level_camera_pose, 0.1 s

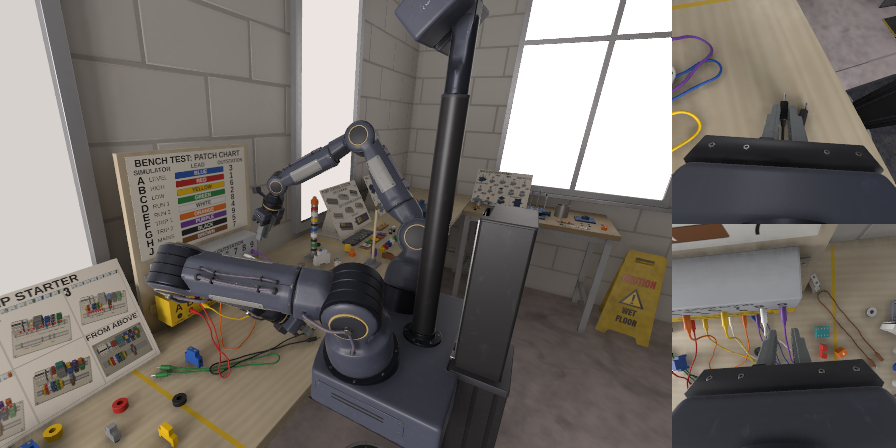R -254 433 1125, -32 93 19, 51 0 86, 20. L -66 655 883, 57 71 41, 59 0 -81, 11. Base. Camera 679, 1 32 95, 100 -4 0
R437608531468593519551500586020 L483664471557571541559500419011 B500500500

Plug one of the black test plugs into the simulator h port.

R437608531468593520551500586020 L483654471555572542560500420000
